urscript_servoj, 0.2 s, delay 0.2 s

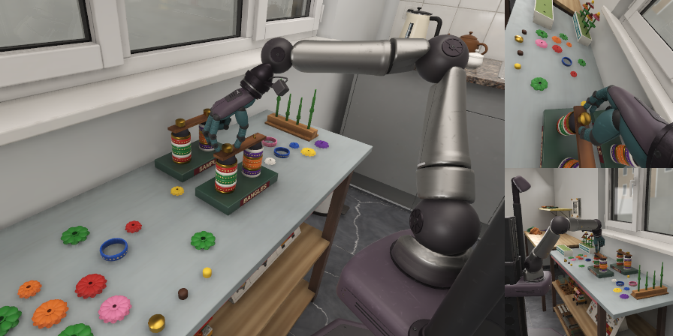R joints 36 43 85 92 -27 52 -29, 487 245 163, 1 -1 -100, 26 96 -1, 36, tips 14 21 124, 24 72 126, 6 73 126, -10 40 66, -21 39 60. Torso joints 468. Base. Camera -120 596 536, 69 -49 -53, -54 -84 8
servoj([0.6297, 0.7502, 1.4893, 1.6038, -0.4630, 0.9093, -0.5141])
rq_move(158)
set_thumb([0.014, 0.021, 0.124])
set_index([0.024, 0.072, 0.126])
set_middle([0.006, 0.073, 0.126])
set_ring([-0.010, 0.040, 0.066])
set_little([-0.021, 0.039, 0.060])
set_torso([0.468])
set_base([0.000, 0.000, 0.0000])

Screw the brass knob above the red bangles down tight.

servoj([0.3361, 1.0823, 1.5776, 1.1822, -0.4960, 1.5906, -1.2865])
set_thumb([0.014, 0.020, 0.124])
set_base([0.000, 0.000, -0.0001])
